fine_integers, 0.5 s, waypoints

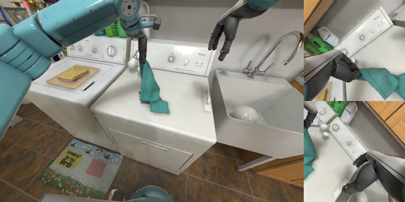R 533 -185 1228, 0 0 -100, 100 0 0, 75, tips 15 2 125, 21 91 126, 4 93 125. L 598 85 1162, 0 0 -100, -100 5 0, 0, tips 16 -37 125, 21 -51 126, 5 -46 124. Base. Camera 151 7 1358, 69 6 -72, 8 -100 0
53281,-18505,122813,22219,22210,-11,7520,1525,190,12453,2111,9094,12576,409,9326,12529,59807,8480,116249,-21675,22740,17,0,1593,-3655,12521,2140,-5127,12596,477,-4597,12441,0,0,0

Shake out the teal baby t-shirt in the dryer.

52957,-16156,119482,22220,22209,-7,4716,1519,1597,12447,2109,7787,12568,411,7802,12532,62145,10383,110395,-19832,24389,-2,0,1912,-7351,10653,1832,-2627,11321,503,-3667,11882,0,0,0
